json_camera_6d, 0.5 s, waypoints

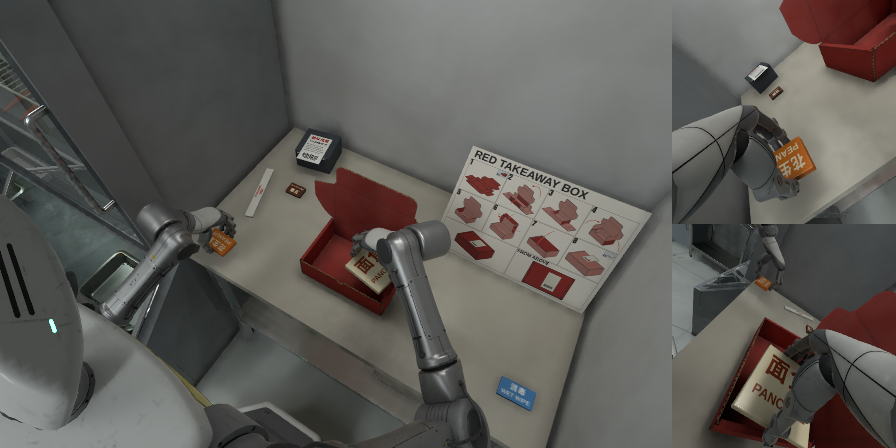R 95 103 1033, 2 58 81, -73 -54 41, 104, tips 9 -11 133, 25 111 134, 7 112 135, -11 111 131. L -319 47 1150, 1 57 82, -58 67 -46, 50, tips 13 -16 134, 26 -81 135, 7 -82 135, -11 -83 131. Base. Camera 1827, -2 -57 -82
{"right": {"position": [0.095, 0.103, 1.033], "rotation": [-0.680, 0.607, -0.412, -0.733, -0.543, 0.409], "gripper": 0.104, "thumb": [0.009, -0.011, 0.133], "index": [0.025, 0.111, 0.134], "middle": [0.007, 0.112, 0.135], "ring": [-0.011, 0.111, 0.131]}, "left": {"position": [-0.319, 0.047, 1.150], "rotation": [0.816, 0.468, -0.338, -0.577, 0.672, -0.463], "gripper": 0.050, "thumb": [0.013, -0.016, 0.134], "index": [0.026, -0.081, 0.135], "middle": [0.007, -0.082, 0.135], "ring": [-0.011, -0.083, 0.131]}, "base": [0.000, 0.000, 0.000]}

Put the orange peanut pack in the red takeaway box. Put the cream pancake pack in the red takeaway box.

{"right": {"position": [0.043, 0.112, 1.115], "rotation": [-0.527, 0.700, -0.483, -0.850, -0.423, 0.314], "gripper": 0.091, "thumb": [0.007, 0.009, 0.137], "index": [0.024, 0.101, 0.137], "middle": [0.007, 0.107, 0.135], "ring": [-0.011, 0.106, 0.132]}, "left": {"position": [-0.319, 0.047, 1.150], "rotation": [0.811, 0.466, -0.353, -0.584, 0.670, -0.457], "gripper": 0.035, "thumb": [0.014, -0.037, 0.131], "index": [0.025, -0.070, 0.133], "middle": [0.006, -0.075, 0.134], "ring": [-0.012, -0.078, 0.131]}, "base": [0.000, 0.000, 0.001]}
